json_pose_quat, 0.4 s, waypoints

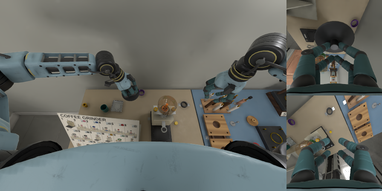R 332 -300 1124, 0 0 -100, -50 -86 0, 20, tips 19 -18 131, 19 18 131, -19 18 131, -19 -18 130. L 406 53 1036, 3 -37 -93, 100 6 1, 15, tips 19 16 130, 19 -15 131, -19 -6 127, -19 7 128. Base. Head 0 62. Camera 118 -1 1524, 47 0 -88, 0 -100 0
{"right": {"position": [0.332, -0.300, 1.124], "rotation": [0.001, 0.965, -0.261, -0.001], "gripper": 0.020, "thumb": [0.019, -0.018, 0.131], "index": [0.019, 0.018, 0.131], "middle": [-0.019, 0.018, 0.131], "ring": [-0.019, -0.018, 0.130]}, "left": {"position": [0.406, 0.053, 1.036], "rotation": [0.141, 0.674, 0.714, -0.125], "gripper": 0.015, "thumb": [0.019, 0.016, 0.130], "index": [0.019, -0.015, 0.131], "middle": [-0.019, -0.006, 0.127], "ring": [-0.019, 0.007, 0.128]}, "base": [0.000, 0.000, 0.000], "head": [-0.001, 1.080]}

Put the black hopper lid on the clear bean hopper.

{"right": {"middle": [-0.019, 0.017, 0.131], "ring": [-0.019, -0.017, 0.130]}, "left": {"position": [0.357, -0.074, 1.094], "rotation": [0.125, 0.746, 0.638, -0.142], "gripper": 0.001, "thumb": [0.019, 0.009, 0.127], "index": [0.019, -0.003, 0.126], "middle": [-0.019, -0.004, 0.126], "ring": [-0.019, 0.004, 0.126]}, "head": [-0.003, 1.080]}
